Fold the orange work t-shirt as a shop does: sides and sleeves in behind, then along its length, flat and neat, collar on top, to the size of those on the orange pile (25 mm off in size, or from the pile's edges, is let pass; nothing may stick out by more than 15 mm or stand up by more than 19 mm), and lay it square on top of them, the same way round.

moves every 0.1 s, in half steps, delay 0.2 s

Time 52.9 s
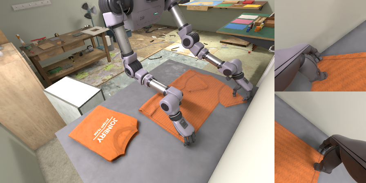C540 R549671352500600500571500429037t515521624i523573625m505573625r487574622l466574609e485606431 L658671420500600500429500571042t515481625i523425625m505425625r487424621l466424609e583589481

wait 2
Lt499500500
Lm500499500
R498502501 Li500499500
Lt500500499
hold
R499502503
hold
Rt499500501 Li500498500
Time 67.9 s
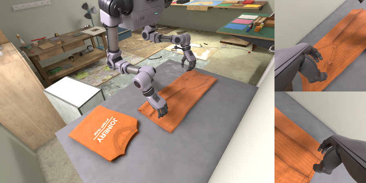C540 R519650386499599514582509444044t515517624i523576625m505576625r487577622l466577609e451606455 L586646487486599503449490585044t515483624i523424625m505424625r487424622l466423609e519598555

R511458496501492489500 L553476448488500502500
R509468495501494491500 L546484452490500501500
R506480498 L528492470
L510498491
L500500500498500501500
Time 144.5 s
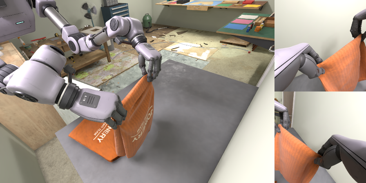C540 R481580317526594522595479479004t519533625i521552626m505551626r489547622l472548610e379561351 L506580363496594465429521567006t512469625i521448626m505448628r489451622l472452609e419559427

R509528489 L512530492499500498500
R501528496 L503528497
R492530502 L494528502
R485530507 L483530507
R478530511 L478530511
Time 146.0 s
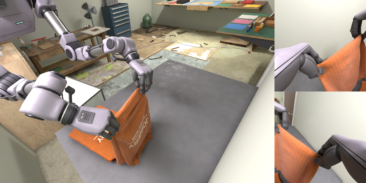C540 R470598321530593521594475478004t519533625i521552626m505551626r489547622l472548610e366575358 L495599368499593463430526566006t512469625i521448626m505448628r489451622l472452609e405574432

R471516515501498496500 L472518517496502499500
R473516515501498496500 L474518517496502499500
R471518515501498497500 L474518517
R473518513501496497500 L476516516497502499500
R473520513 L473518515
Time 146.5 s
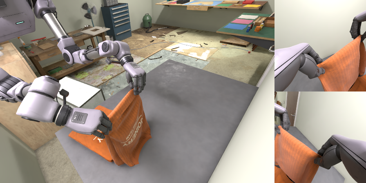C540 R464602325532592522594472479004t519533625i521552626m505551626r489547622l472548610e359580361 L489603371500592460431528566006t512469625i521448626m505448628r489451622l472452609e399579435

R474518512501498497500 L475520514498502501500
R485510507 L486510509498502501500
R496502501
L502498499
hold
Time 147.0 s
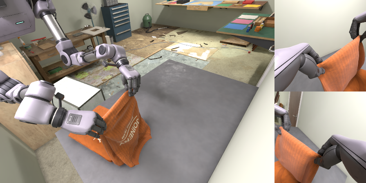C540 R457607328534591524594470481004t519533625i521552626m505551626r489547622l472548610e353584364 L482607375499591459432530567006t512469625i521448626m505448628r489451622l472452609e393583439

hold
hold
hold
hold
hold
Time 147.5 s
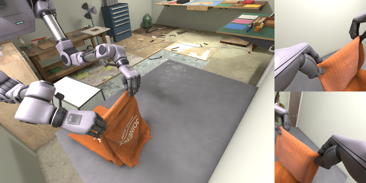C540 R458607328534591524594470481004t519533625i521552626m505551626r489547622l472548610e353584364 L482607374499591459432530567006t512469625i521448626m505448628r489451622l472452609e393583439

hold
hold
hold
hold
hold
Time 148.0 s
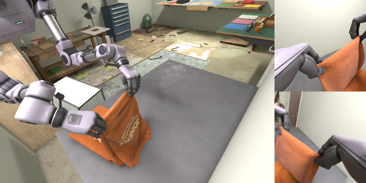C540 R458607328534591524594470481004t519533625i521552626m505551626r489547622l472548610e353584364 L482607374499591459432530567006t512469625i521448626m505448628r489451622l472452609e393583439

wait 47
R490502503499500498500 L493502504497500499500
R483506507501498497500 L484504509
R476508512501498497500 L477508514496502499500
R476508512501498496500 L477508514
R476508512503498495500 L475510514496502499500
R472512511503498497500 L474510512
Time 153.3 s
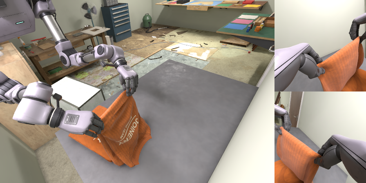C540 R454608330536590524593468482003t519533625i521552626m505551626r489547622l472548610e348586366 L479608377500590456433532567006t512469625i521448626m505448628r489451622l472452609e389585442

R472512511501498496500 L475512514496502499500
R474512512501498496500 L475512514496500499500
R474514512 L475516514496500499500
R474516510501500496500 L474518512
R476518512 L477518514497500499500
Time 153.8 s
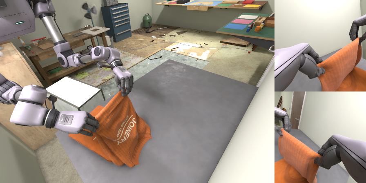C540 R447611334538589526592466482003t519533625i521552626m505551626r489547622l472548610e340589369 L472611380500588453434535566006t513469625i521448626m505448628r489451622l472452609e381588446

R478520511501498496500 L479518513496500499500
R480520510 L481520512496502499500
R482518508501500497500 L482518510497502499500
R482518510501500497500 L484518509497500499500
R485516507 L486516509
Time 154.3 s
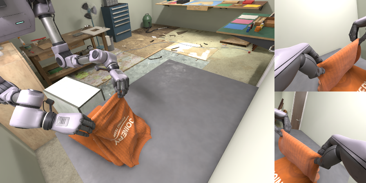C540 R441616336541587527591463482003t519533625i521552626m505551626r489547622l472548610e333590372 L466616383501587451435538566006t513469625i521448626m505448628r489451622l472452609e375590450

R490510503499500498500 L491510505499500498500
hold
L500500500
hold
hold
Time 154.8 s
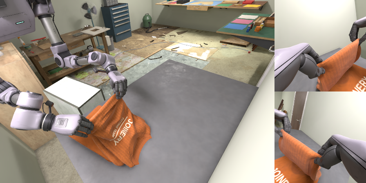C540 R439618337542587527591461482003t519533625i521552626m505551626r489547622l472548610e330591373 L464619384502587450435539565006t513469625i521448626m505448628r489451622l472452609e373590451

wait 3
R502500499 L502500499
R504500499 L504500499 B498500500
R506498498 L508500498 B497500500
R507500496 L508500498 B495500500
R513500494 L511498496 B494500500
R513500494 L513498494 B493500499
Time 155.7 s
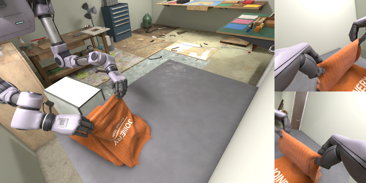C540 R439618338542587527591462482003t519533625i521552626m505551626r489547622l472548610e330591373 L464619384502587450435539565006t513469625i521448626m505448628r489451622l472452609e373590452

R515500493 L517500493 B492500499
R518498490 L518500492 B490500499
R520498490500498500500 L520500491 B489500500
R522500489 L520500491 B488501499
R524500488 L524498490 B487501499
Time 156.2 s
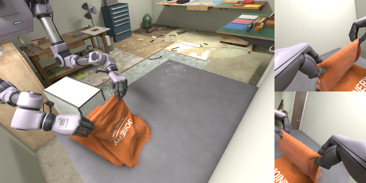C540 R439618337542587527591461482003t519533625i521552626m505551626r489547622l472548610e330590372 L464619383502587450435539565006t513469625i521448626m505448628r489451622l472452609e373589452

R526500488 L526498490500498500500 B486500499
R527500487 L527500487 B485500499
R527500485 L527500487 B484500499
R529498487 L530500488 B483500499
R529498487 L528500489 B483500499
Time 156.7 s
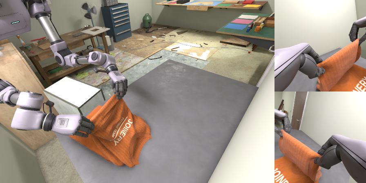C540 R439619337542587527591462482003t519533625i521552626m505551626r489547622l472548610e330588372 L464619383502587450435539565006t513469625i521448626m505448628r489451622l472452609e374587453

R529500485 L529500487 B484500499
R533498483 L534498487 B483500499
R531500484 L531498486 B483500499
R529500487 L529500487 B483500499
R531498486500498500500 L531500486 B483500499
